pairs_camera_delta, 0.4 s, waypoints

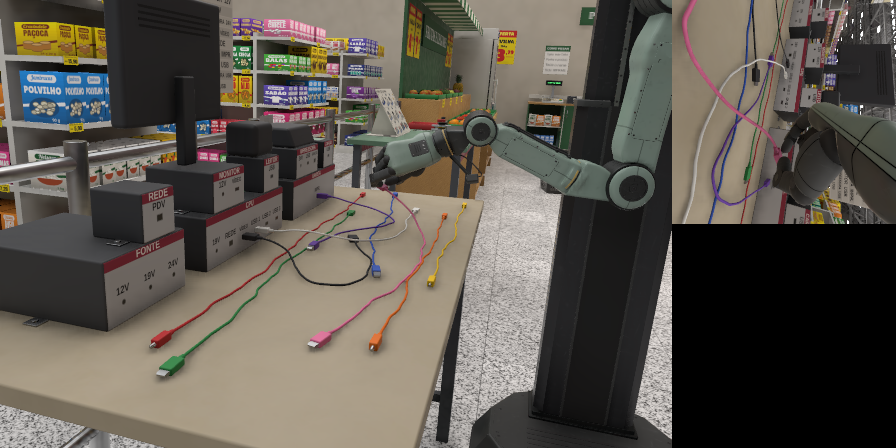R 109 -98 1324, -48 39 79, -84 5 -54, 1, tips 22 42 129, 25 70 132, 8 54 75, -14 52 67. Base. Camera 341, 4 -97 -25

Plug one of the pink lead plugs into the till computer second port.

position x=-62 y=+16 z=-62 rotation rx=+0.2 ry=-17.1 rz=-3.9 grip=-1 thumb thumb_x=+3 thumb_y=+21 thumb_z=-12 index index_x=+3 index_y=-22 index_z=-14 middle middle_x=+0 middle_y=-1 middle_z=-1 ring ring_x=+0 ring_y=-1 ring_z=+0 | base forward=+0 left=+0 turn_left=+0.0
